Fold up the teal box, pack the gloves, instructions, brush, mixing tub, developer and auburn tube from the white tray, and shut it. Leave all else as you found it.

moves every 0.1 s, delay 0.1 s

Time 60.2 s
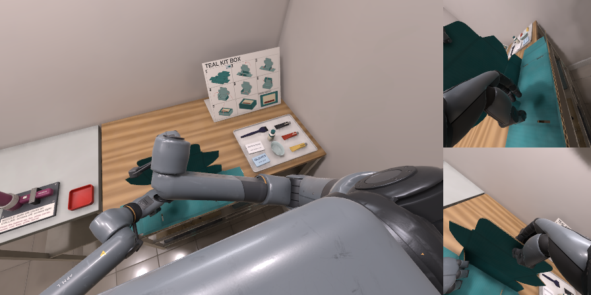C557 R462627325497600506467494594000t518546620i525559624m506560624r486560622e553616289 L444676298499598520435515426031t516477623i526429625m506430625r485429622e393596200

L495474483501492499500
L493481480501491499500t500503500i500497500m500497500r500498500
L491491475501491499500i500498500
L491500470501491499500t500503500i500497500m500498500r500498500
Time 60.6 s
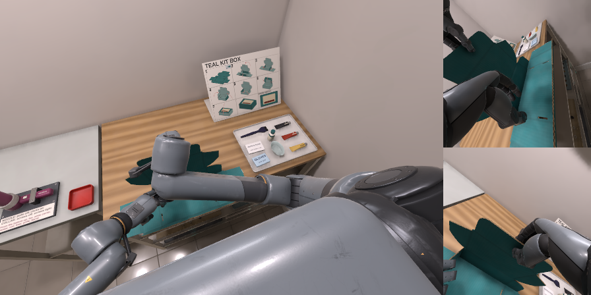C557 R462627325497600506467494594000t518546620i525559624m506560624r486560622e553616289 L442665290498598522445517418036t516479623i526427625m506426625r485426621e396592186

L490505467501490500500
L491509469501491500500i500498500m500498500r500498500
L493513477500493500500
L495518489500495500500
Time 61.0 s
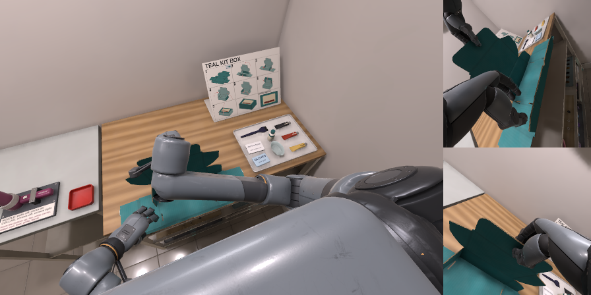C557 R461627325497600506467494594000t518546620i525559624m506560624r486560622e553616289 L437668276496597523457519412041t516482623i526424625m506424625r485424621e407588169

L497523501
L499525508
L499521511500501500500
L499514513499504500500
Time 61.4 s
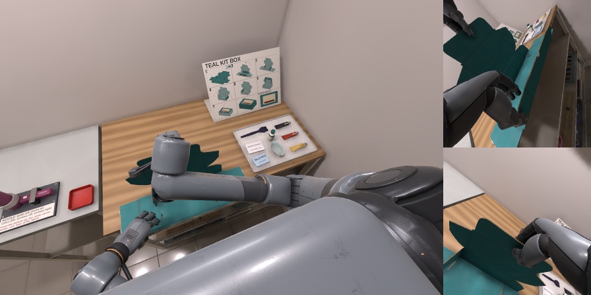C557 R462627325497600506467494594000t518546620i525559624m506560624r486560622e553616289 L437678276495597523460519410041t516482623i526424625m506424625r485424621e413593167

L497504517498509501500
L497497520497513501500
L499495524497515501500
L503495525497515502500t500499500
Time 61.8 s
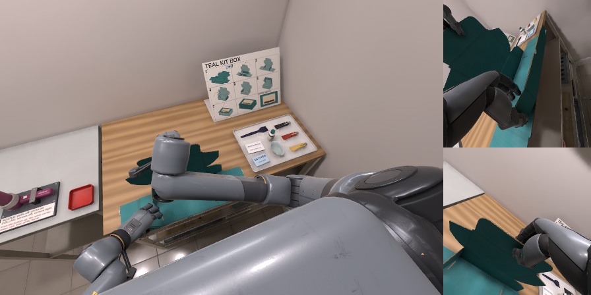C557 R462627325497600506467494594000t518546620i525559624m506560624r486560622e553616289 L437679284497598521446516417043t517483624i526424625m506424625r485424621e401593179

L508495523498512502500
L514495519500508501500
Rt505517491i499484493r500499500 L519496515501505500500
L523497511501501500500
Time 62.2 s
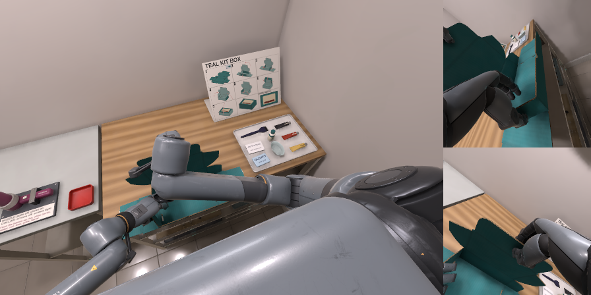C557 R462627325497600506467494594000t518546620i525559624m506560624r486560622e553616289 L441677293497598520434513426044t517484624i526424625m506424625r485424621e390591195

L525499506502498500500t500497500
L524501501502496500500
L521503496502496500500
L516503495501497500500t501497500
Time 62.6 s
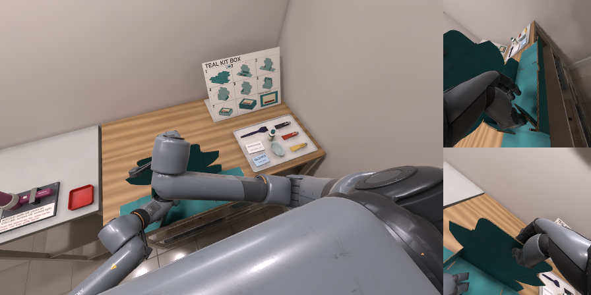C557 R462627325497600506467494594000t519546620i525559624m506560624r486560622e553616289 L452677295496598522436515425043t516483624i526424625m506424625r485424621e398599195

L507502497501498500500
hold
hold
hold
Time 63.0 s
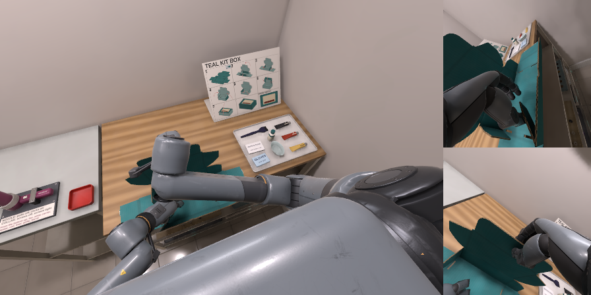C557 R462627325497600506467494594000t519546620i525559624m506560623r486560622e553616289 L455677294496597523438515423041t516481624i526424625m506424625r485424621e404603191

Lt501500500
L498497503t501501500i500499500r500499500
L494490507499500499500
L491482508498498497500t501503500i500498500m500498500r500498500
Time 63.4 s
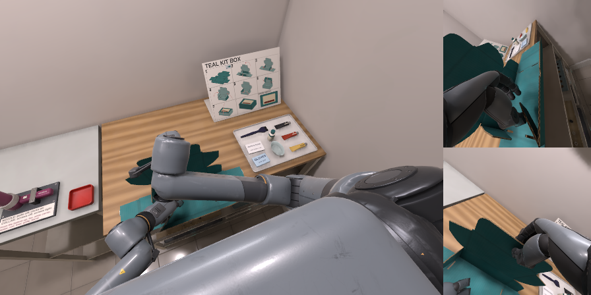C557 R462627325497600506467494594000t519546620i525559624m506560624r486560622e553616289 L454676295496597523438515423042t517482624i526424625m506424625r485423621e403603191

L491475504497496494500i500499500
L491472498496494491500t501504500i500498500m500498500r500498500
L489471493495493489500t500503500
Rt503517492m500495498r500498500 L487476488495492489500i500498500m500498500r500498500
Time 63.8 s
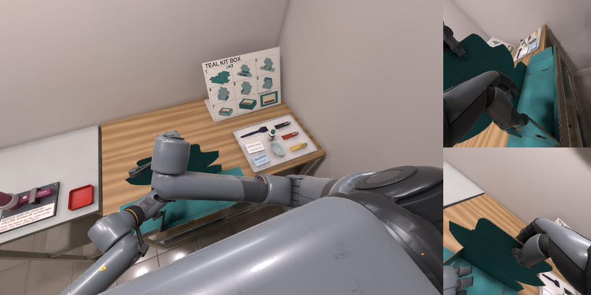C557 R462627325497600506467494594000t519546619i525559624m506560623r486560622e553616289 L451665295505598518445518418047t518485624i526422625m506422625r485422621e396597192

L484486483495492489500t499501500
L481496476494492488500t499502500i500497500m500497500r500497500
Rr500497499 L478503470494492487500i500498500r500498500
L475506466494491487500t500503500i500497500m500497500r500497500
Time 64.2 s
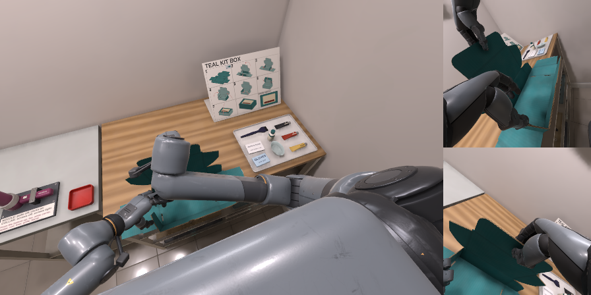C557 R462627325497600506467494594000t518545620i525559624m506560623r486560622e553616289 L444660286520597511459519411051t517487624i527419625m506419625r484419621e390584186

L474507464493491486500t500502500
L474508462492491485500t500503500i500497500m500497500r500497500
L474509463493491486500
L474513467493490486500t500503500i500497500m500497500r500497500
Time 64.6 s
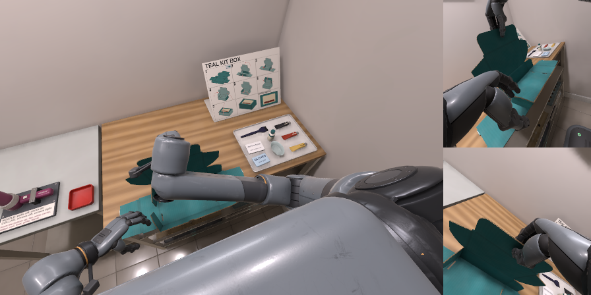C557 R462627325497600506467494594000t518545620i525559624m506560623r486560622e553616289 L433663269540592506476516404057t517490624i527417625m506416625r484416621e384565183

L476519471493490486500
L479527476493490486500t500503500i500497500m500497500r500497500
L484535481493490486500
L488540486493491485500t500503500i500498500m500498500r500498500
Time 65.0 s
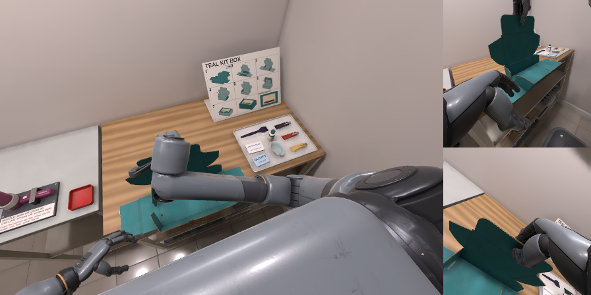C557 R462627325497600506467494594000t518545620i525559624m506560623r486560622e553616289 L424672257557582504494510401063t517493624i527414625m506413625r484413621e379558190

L490542489494491485500t500502500
L493540492496491485500i500499500r500499500
L497536495498491484500i500499500
L500532499500491484500
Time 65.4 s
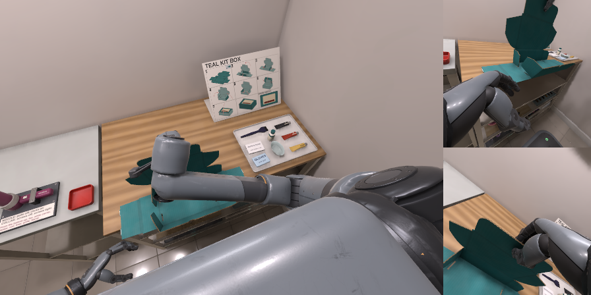C557 R462627325497600506467494594000t518545620i525559624m506560623r486560622e553616289 L421689253574566508509502400066t517495624i527412625m506412625r484412621e382574195

L502529500501492484500
L502526502502492486500
L501522506502493488500
L499516512501495491500
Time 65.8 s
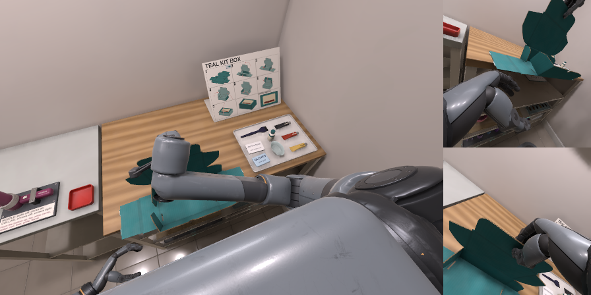C557 R462627325497600506467494594000t518545620i525559624m506560623r486560622e553616289 L423700254586547519521501402067t517495624i527412625m506412625r484412621e390593201

L495508519500498496500
L491503523
L490499522
L492494518500500502500e492493508
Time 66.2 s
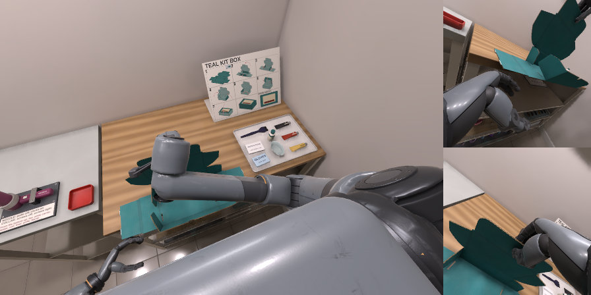C557 R462627325497600506467494594000t518545620i525559624m506560623r486560622e553616289 L421703262588541522524500403067t517495624i527412625m506412625r484412621e396602207

L494488510499499503500
L495483504499500506500
L496479501499501509500
L496477502500502512500
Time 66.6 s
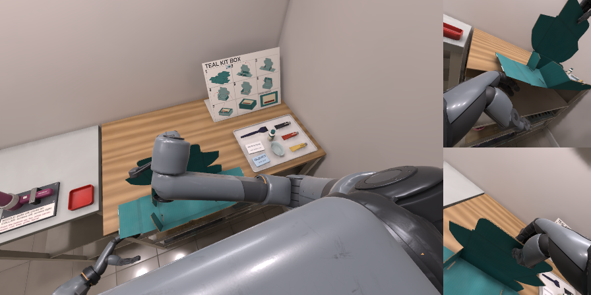C557 R462628325497600506467494594000t518545620i525559624m506560623r486560622e553616289 L419697266585548521524501403067t517495624i527412625m506412625r484412621e390596207

L496477503501504515500
L496477503501505517500
L497478504502505517500
L498478505503506517500
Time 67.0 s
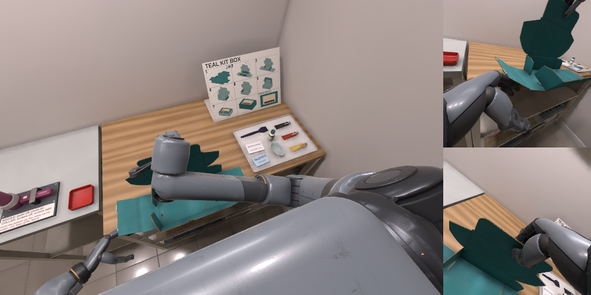C557 R462628325497600506467494594000t518545620i525559624m506560623r486560622e553616289 L417688267573566517518506402067t517495624i527412625m506412625r484412621e383581199

L499477506504507517500
L500478506505507517500t500501500i500499500m500499500r500499500
L503479506506506516500i500498500
L506480507506506516500t500502500i500497500m500497500r500498500
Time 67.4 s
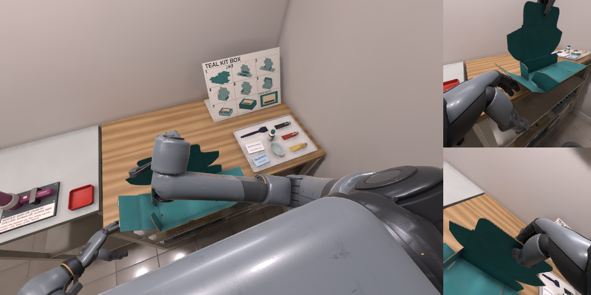C557 R462628325497600506467494594000t518545620i525559624m506560623r486560622e553616289 L416679269555582516505516401067t517495624i527411625m506411625r484411621e381570193

L508481507507505516500i500497500r500498500
L512481508508505516500t500504500i500495500m500496500r500496500
L515482508509505516500
L517484507510504515500t500505500i501494500m500496500r500495500
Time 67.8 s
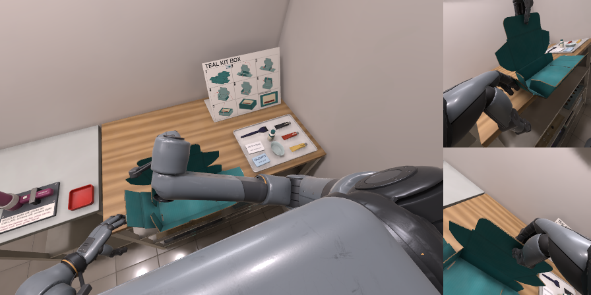C557 R462628325497600506467494594000t518545620i525559624m506560623r486560622e553616289 L420670272536591521492526404074t516498624i528407625m506408625r483408621e386569180

L520488506511501513500i501495499
L523493505510498511500t500505500i501493499m500495500r500495500
L526497506509495508500
L525499507508492506500t501504500i501494499m500496500r500496500
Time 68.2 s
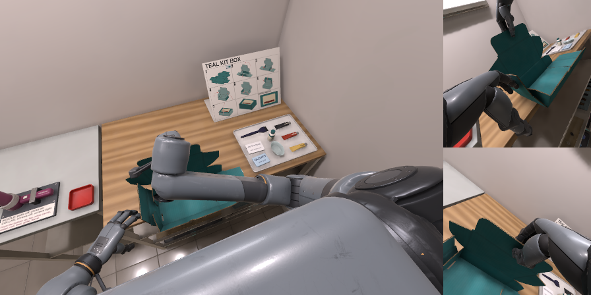C557 R462628325497600506467494594000t518545620i525559624m506560623r486560622e553616289 L429666275518592535486537408085t516504624i528401624m506403625r483403621e407582163

L522500506507491505500r500498500
L517501505505493504500
hold
Li500499500
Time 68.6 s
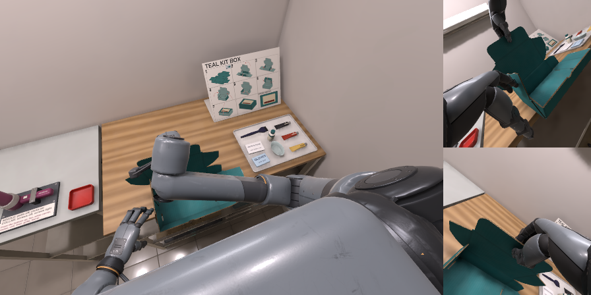C557 R461628325497600506467494594000t518545620i525559624m506560623r486560622e553616289 L437666277507589544493545411091t517507624i529398624m506400625r483400621e434592157

Ri499485494m500496499r500497499
Li500500501
L504502502501499499500m500499500r500499500
L512505504503497499500i500501500
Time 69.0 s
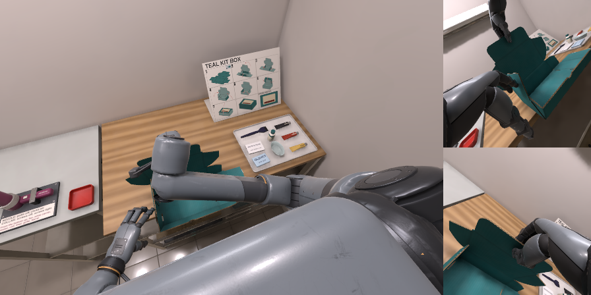C557 R462628325497600506467494594000t518545620i525559624m506560624r486560622e554616289 L437666277508589545494545411091t517507624i529398625m506400625r483400621e436592157

R499507499500500500500 L518508506504494500500
L520509507505491500500i500501500
L520510508504489499500t500499500i500501500r500501500
R499507499 L517508510502487500500t500492502i500505502m500502500
